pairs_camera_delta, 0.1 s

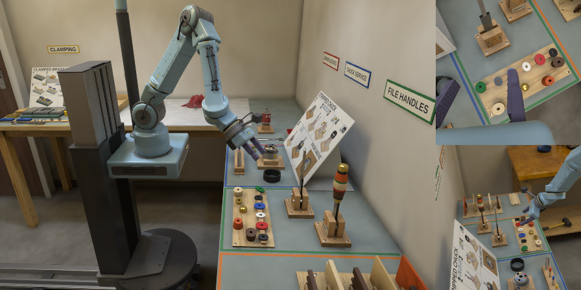R 118 35 918, 64 77 -9, -38 21 -90, 72. Base. Camera 592, -2 -91 -41

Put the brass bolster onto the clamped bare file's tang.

position x=-13 y=+28 z=-8 rotation rx=-1.2 ry=-2.0 rz=-1.7 | base forward=+0 left=+0 turn_left=+0.0
